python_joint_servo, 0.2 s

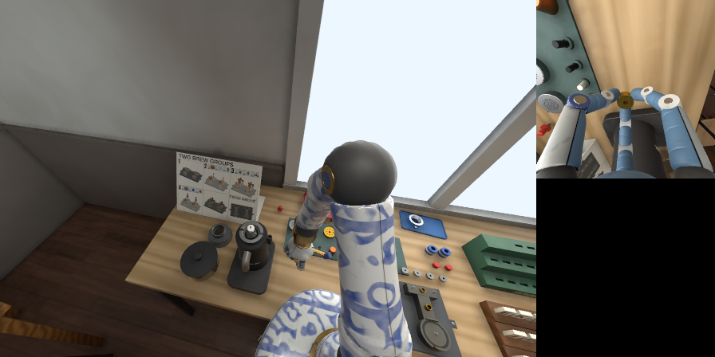R joints -28 31 -3 136 7 12 -122, 344 133 89, 1 0 -100, -77 63 -1, 19, tips 0 -17 146, 15 9 146, -16 9 146. Torso joints 579. Base. Camera 19 170 845, 68 16 -71, 23 -97 0
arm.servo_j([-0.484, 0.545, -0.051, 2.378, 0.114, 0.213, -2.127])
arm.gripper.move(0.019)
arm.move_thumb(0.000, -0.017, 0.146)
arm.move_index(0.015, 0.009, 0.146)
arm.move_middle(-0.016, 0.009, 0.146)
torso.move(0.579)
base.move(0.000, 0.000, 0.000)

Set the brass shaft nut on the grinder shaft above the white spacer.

arm.servo_j([-0.496, 0.383, -0.029, 2.362, 0.027, 0.393, -2.197])
arm.gripper.move(0.003)
arm.move_thumb(0.000, -0.004, 0.139)
arm.move_index(-0.002, -0.002, 0.136)
arm.move_middle(0.001, 0.000, 0.136)
